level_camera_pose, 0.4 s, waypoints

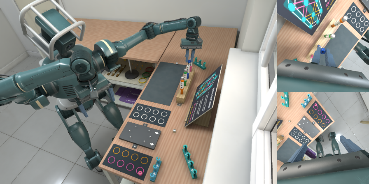R -225 538 503, 0 100 0, -81 0 -59, 110. L 207 683 937, -11 96 -25, -99 -11 2, 17. Base. Camera 1638, -9 69 72, 99 13 0
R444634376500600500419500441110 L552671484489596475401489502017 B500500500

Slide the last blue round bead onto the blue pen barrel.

L552671486489596475401489502000
